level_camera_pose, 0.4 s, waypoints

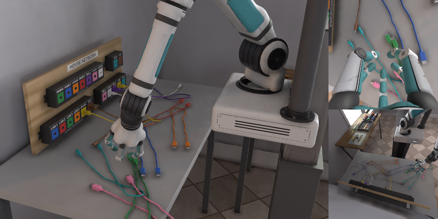R -113 618 1044, -18 86 47, 32 51 -80, 42, tips 0 -29 147, 27 -9 147, 17 23 147, -17 24 147, -27 -8 147. Base. Camera 707, 1 41 91, 100 -3 0
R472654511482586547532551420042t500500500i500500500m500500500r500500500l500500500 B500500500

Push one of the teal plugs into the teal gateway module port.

R458654529478584550533555423025t500510497i488504496m492490495r507489496l514504495
